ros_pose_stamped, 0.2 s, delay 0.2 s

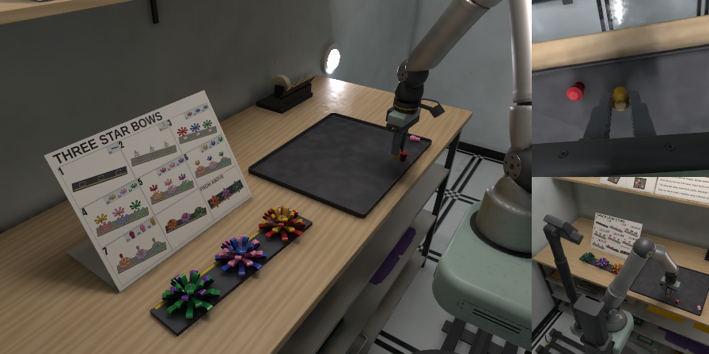R 375 -228 871, 1 0 -100, 8 100 0, 19. Camera 50 863 1455, 49 -68 -53, -81 -59 0
pose: {position: {x: 0.3750, y: -0.2280, z: 0.8713}, orientation: {x: 0.038, y: 0.999, z: 0.001, w: 0.003}}
gripper: {position: 0.0195}

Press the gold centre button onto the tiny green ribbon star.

pose: {position: {x: 0.3884, y: -0.1483, z: 0.9145}, orientation: {x: 0.038, y: 0.999, z: 0.002, w: 0.002}}
gripper: {position: 0.0004}
